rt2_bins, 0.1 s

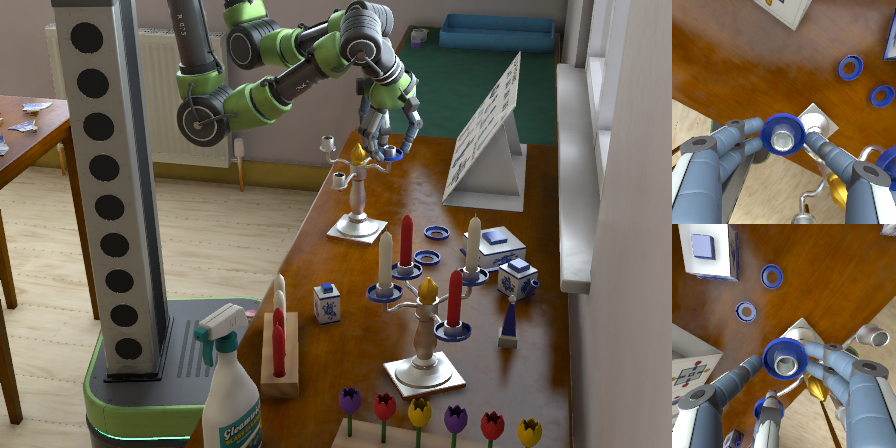R 462 -304 914, -1 -1 -100, -89 -45 1, 45, tips 0 -31 145, 12 31 146, -12 31 147. L 444 -194 887, -1 1 -100, 21 -98 -2, 45, tips 0 32 145, 12 -30 146, -12 -30 146. Base. Camera 291 -1853 1578, 4 88 -47, 100 -5 0

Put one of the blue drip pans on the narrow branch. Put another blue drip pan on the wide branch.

0 128 125 134 128 128 127 155 128 128 128 128 128 128 128 128 128 128 128 135 127 128 128 150 128 129 128 128 126 128 128 126 128 128 128 128
